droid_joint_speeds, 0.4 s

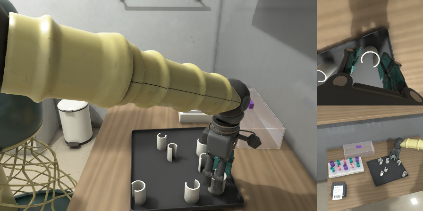R joints 128 55 36 101 108 66 -106, 728 -428 53, 0 1 -100, -67 -74 0, 57. Torso joints 556. Base. Camera 488 -894 526, 15 87 -47, 99 -17 0

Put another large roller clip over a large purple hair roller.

[0.00, 0.00, 0.00, 0.00, 0.00, 0.00, 0.02, 0.72, 0.000, 0.000, 0.000, 0.000]
